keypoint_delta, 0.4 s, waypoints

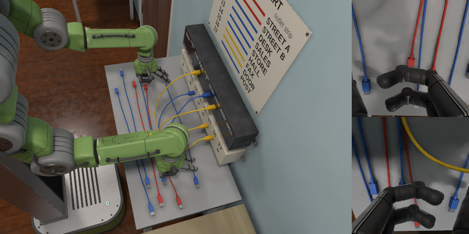R 56 894 337, 0 100 0, 96 0 28, 59, tips 18 26 95, 18 101 131, -18 100 132, -18 22 97. L -48 894 745, 0 100 0, -96 0 -28, 58, tips 18 -26 95, 18 -99 132, -18 -99 132, -18 -22 97. Base. Camera 925, 8 84 54, 100 -10 0

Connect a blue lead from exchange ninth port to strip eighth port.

R519497499491499498508499503t500447552i500459516m500460515r500460549 L516497510491501496510501502t500552553i500540515m500540515r500540550 B499500500
